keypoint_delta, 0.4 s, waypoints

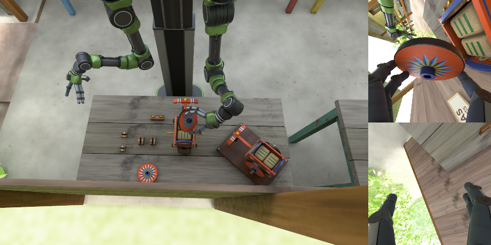R -666 1099 571, -23 59 -78, 81 -32 -48, 126, tips 0 -75 146, 12 74 147, -12 74 147. L 11 1017 384, -97 25 5, 15 72 -68, 106, tips 0 64 146, 12 -70 146, -12 -48 149. Base. Camera 1302, -2 94 35, 100 2 0

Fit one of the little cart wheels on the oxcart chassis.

R499500499500500501501501501t500500500i500500500m500500500 L587582526499485498498455383t500486502i500524504m500501500 B500501500
